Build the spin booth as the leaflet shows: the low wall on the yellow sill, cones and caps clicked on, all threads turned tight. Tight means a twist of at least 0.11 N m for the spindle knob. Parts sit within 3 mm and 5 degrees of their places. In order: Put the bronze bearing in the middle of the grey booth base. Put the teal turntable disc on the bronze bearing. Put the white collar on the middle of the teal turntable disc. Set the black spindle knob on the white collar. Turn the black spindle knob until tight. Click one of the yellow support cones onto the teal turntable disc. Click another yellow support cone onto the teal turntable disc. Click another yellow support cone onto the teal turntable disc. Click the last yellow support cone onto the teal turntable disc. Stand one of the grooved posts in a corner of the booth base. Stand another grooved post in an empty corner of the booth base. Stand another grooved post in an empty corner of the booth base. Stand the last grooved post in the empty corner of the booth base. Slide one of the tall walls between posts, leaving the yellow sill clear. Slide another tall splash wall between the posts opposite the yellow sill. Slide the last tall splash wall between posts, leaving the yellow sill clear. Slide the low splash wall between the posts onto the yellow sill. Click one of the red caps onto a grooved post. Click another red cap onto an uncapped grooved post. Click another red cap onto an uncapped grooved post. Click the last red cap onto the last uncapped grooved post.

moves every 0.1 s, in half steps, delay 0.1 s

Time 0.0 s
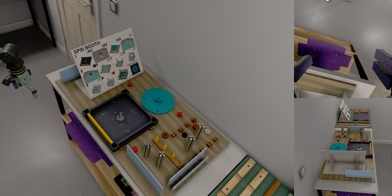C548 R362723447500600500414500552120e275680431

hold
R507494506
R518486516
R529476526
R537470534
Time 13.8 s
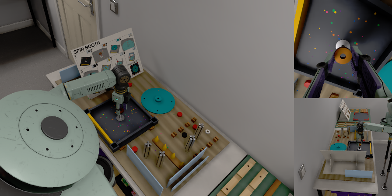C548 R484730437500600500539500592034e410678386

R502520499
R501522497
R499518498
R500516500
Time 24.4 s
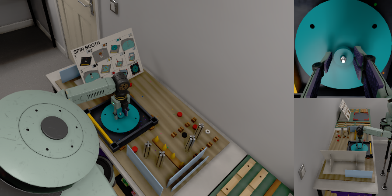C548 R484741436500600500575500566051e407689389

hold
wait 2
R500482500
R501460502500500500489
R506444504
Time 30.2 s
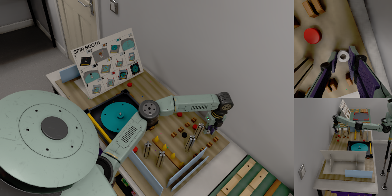C548 R606748424500600500596500528023e518694405

R498472501
R489458505
R472456510
R444462521
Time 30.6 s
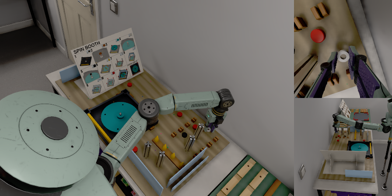C548 R605741425500600500596500528023e518692405

R420474531
R405482538
R401488538
R398490537e405496527
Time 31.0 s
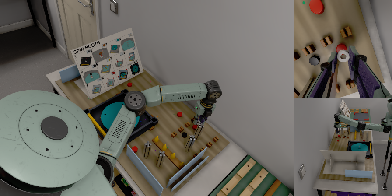C548 R588736432500600501596499528023e502687411

R398490537
R397490539
R398488537
R398488530
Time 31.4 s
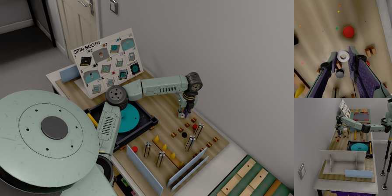C548 R566734440500600501596499528023e482686416

R397488524
R393490515
R394490508
R394488499
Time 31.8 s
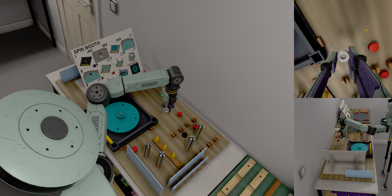C548 R544731445501600501596499528023e461684415

R394488493
R393490486e406504470
R396490483
R395490481
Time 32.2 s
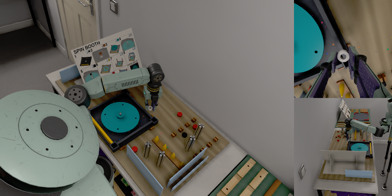C548 R521729443501600501596499528023e440684410

R394488479
R397490480
R398492482
R411498483
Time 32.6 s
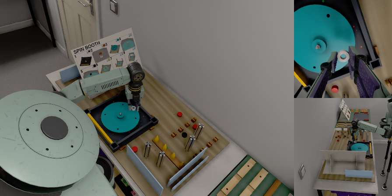C548 R498727439501600501596499528023e421685399

R428508486
R452518491
R474522496
R491514500
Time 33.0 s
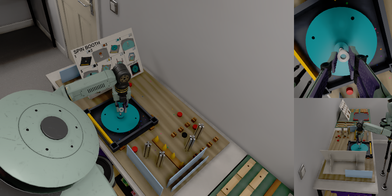C548 R485729437500600500596500528023e410687390

hold
hold
R500510500
R499520498
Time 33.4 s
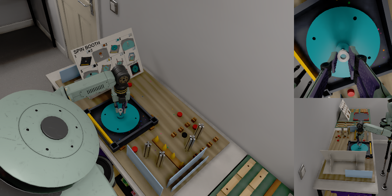C548 R484730437500600500596500528023e409688390

R499522498
R500518500
R501516502
R500516500
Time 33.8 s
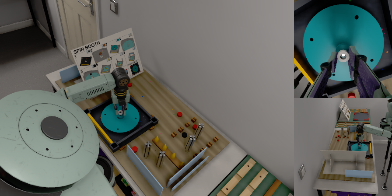C548 R484734436500600500596500528023e408690390

R500516500
R500514500
R500510500
hold
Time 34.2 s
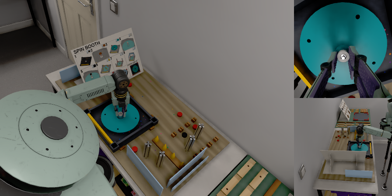C548 R484738436500600500596500528023e408692390

hold
R500500500500500500516
hold
hold
hold
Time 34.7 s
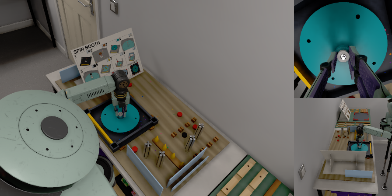C548 R484738436500600500596500528027e407692390

hold
hold
hold
hold
R500482500e503498503
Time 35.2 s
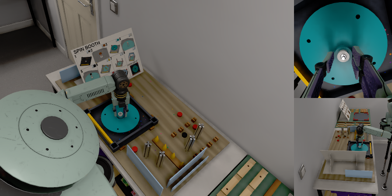C548 R484738436500600500596500528039e407692390

R502462499500498500508
R512452497
R526452495498496501500
R554462489497492499500
